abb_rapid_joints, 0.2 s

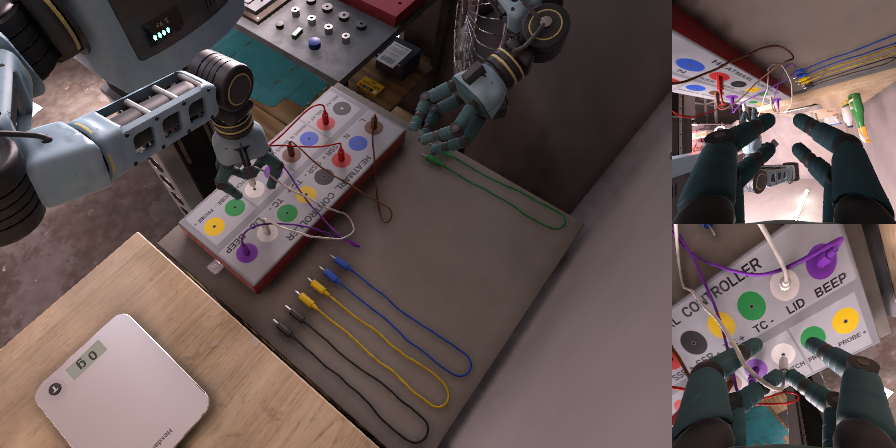R joints 101 35 -109 133 -93 77 36, 314 -88 95, 3 -4 -100, -50 -87 3, 44, tips 19 -30 131, 19 30 131, -19 8 126, -19 -8 126. L joints 93 36 -111 58 -17 82 -23, 532 121 180, -30 -81 -50, 89 -42 15, 18, tips 19 17 131, 19 -17 131, -19 -17 131, -19 17 131. Torso joints 733. Base. Camera 745 -328 751, -34 35 -87, 77 64 -4
T_ROB_R: MoveAbsJ [101.0,35.4,-109.1,132.6,-93.5,77.3,36.1], vmax, fine, tool0;
T_ROB_R: g_MoveTo 43.6;
T_ROB_R: Set_thumb [18.6,-29.7,131.0];
T_ROB_R: Set_index [18.6,30.1,131.0];
T_ROB_R: Set_middle [-18.6,8.4,125.9];
T_ROB_R: Set_ring [-18.6,-8.3,126.2];
T_ROB_L: MoveAbsJ [93.1,36.0,-111.1,58.2,-16.5,82.5,-23.3], vmax, fine, tool0;
T_ROB_L: g_MoveTo 17.5;
T_ROB_L: Set_thumb [18.7,17.0,131.3];
T_ROB_L: Set_index [18.6,-16.7,131.4];
T_ROB_L: Set_middle [-18.6,-17.2,131.2];
T_ROB_L: Set_ring [-18.6,17.0,131.3];
Set_torso [733.2];
Set_base [0.0,0.0,0.0];

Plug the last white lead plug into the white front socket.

T_ROB_R: MoveAbsJ [100.4,35.0,-109.7,132.4,-94.5,76.9,36.4], vmax, fine, tool0;
T_ROB_R: g_MoveTo 43.3;
T_ROB_R: Set_thumb [18.6,-29.6,131.0];
T_ROB_R: Set_index [18.6,29.8,131.0];
T_ROB_R: Set_middle [-18.6,-8.4,116.2];
T_ROB_R: Set_ring [-18.6,8.3,116.5];
T_ROB_L: Set_index [18.6,-16.8,131.3];
T_ROB_L: Set_middle [-18.6,-16.5,131.0];
T_ROB_L: Set_ring [-18.6,17.3,131.3];
